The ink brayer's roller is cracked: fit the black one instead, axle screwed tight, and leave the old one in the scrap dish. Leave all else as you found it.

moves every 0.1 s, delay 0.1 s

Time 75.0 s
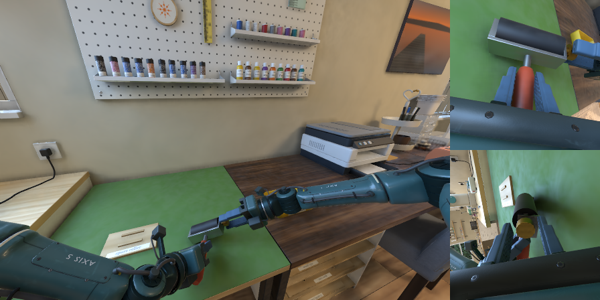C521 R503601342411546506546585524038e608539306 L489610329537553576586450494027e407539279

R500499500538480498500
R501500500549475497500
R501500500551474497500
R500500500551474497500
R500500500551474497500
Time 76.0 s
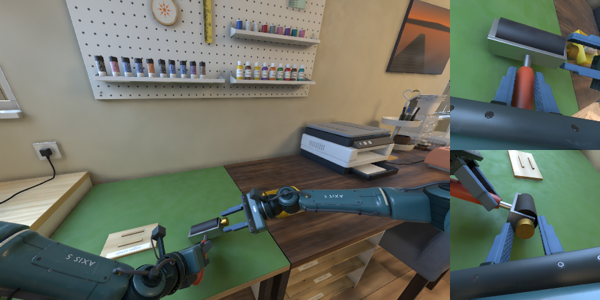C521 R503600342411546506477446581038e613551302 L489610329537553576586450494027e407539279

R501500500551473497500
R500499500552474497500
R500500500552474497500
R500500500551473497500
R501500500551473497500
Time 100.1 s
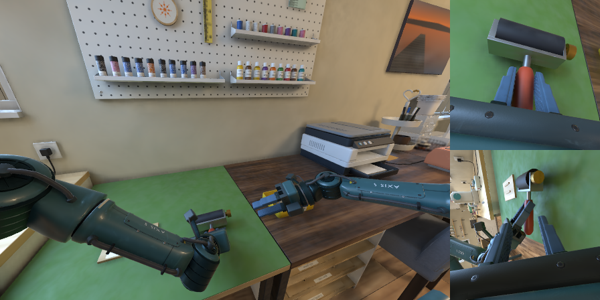C521 R529587341411546505546585525040e626542284 L494610341500560580596479516027e436532289

L507508513501493510500e523525506
L504510506501497506500e510519503
L501508501501499502500e504516502
L500506500e497512501
L499503500
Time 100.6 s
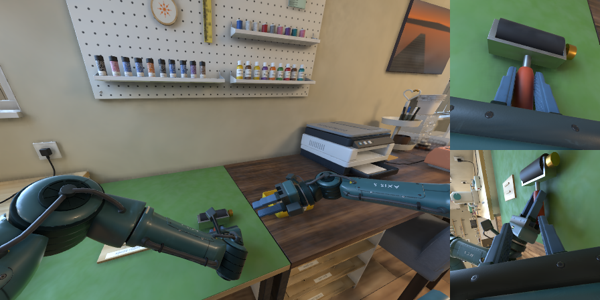C521 R529587341411546505546585525040e626542284 L497615347482558579596494526027e446542291

L500501500501500500500
hold
hold
L500499500499500500540e497502500
L500498500499500500540e495504500
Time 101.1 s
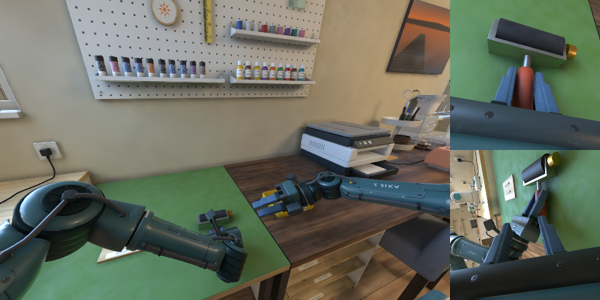C521 R529587341411546505545585525040e626542284 L497616347482558580596494527027e446544291

L500497500500500501540e494507500
L500496499500500501533e495506500
L501485495500500500500e494493499
L500472490
L490462485
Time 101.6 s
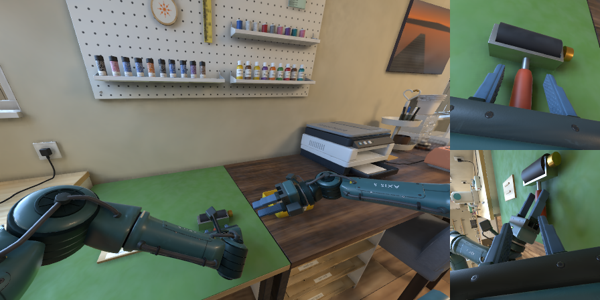C521 R529587341411546505546585525040e626542284 L497613346482558579596494526064e443544291

L478459481
L468461479
L463464479
L466471482
L474478487
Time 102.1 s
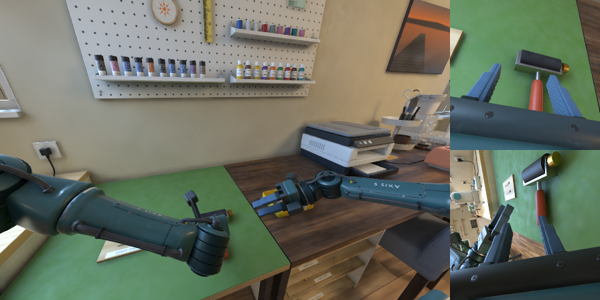C521 R529587341411546505545586525040e626542284 L485592336482558579596494526070e427529286

L486488493
hold
L499500500
hold
hold
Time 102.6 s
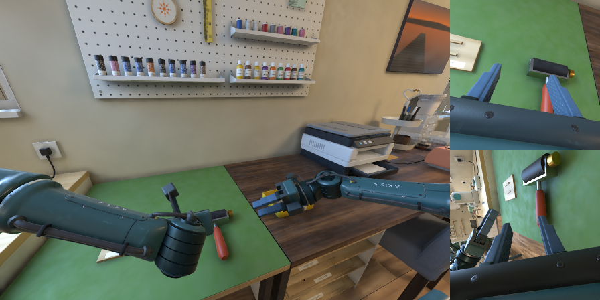C521 R529587341411546505545585525040e626542284 L478586333482558579596494526070e419524282

hold
hold
hold
hold
hold
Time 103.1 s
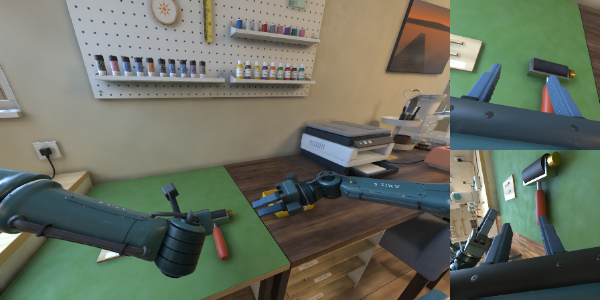C521 R529587341411546505545585525040e626542284 L478586333482558579596494526070e419524282

done
